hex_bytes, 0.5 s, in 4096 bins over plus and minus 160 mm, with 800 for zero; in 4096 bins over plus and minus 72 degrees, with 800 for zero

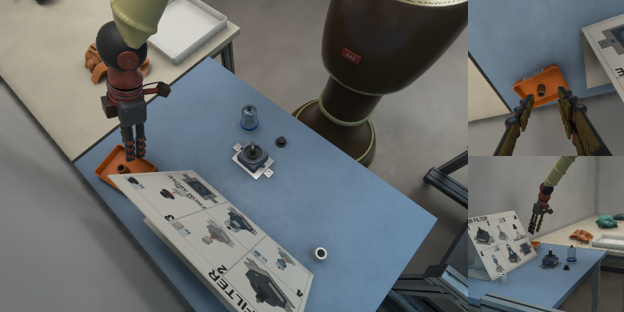R -301 582 311, -31 93 -20, 54 0 -84, 46. Base. Camera 717, -6 90 42, 100 6 0

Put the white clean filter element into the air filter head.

C68B2A5EE7B3805732975800800800
